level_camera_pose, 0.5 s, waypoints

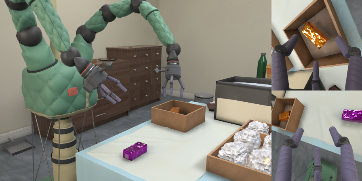R -68 258 989, 75 66 1, 2 -1 -100, 64. L 182 310 1228, -6 88 -48, -72 30 63, 85. Camera 440, 0 23 97, 100 0 0
R483564497575566501502499400064 L545577557494588452428530563085

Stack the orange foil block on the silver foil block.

L543573580508591459429534561092
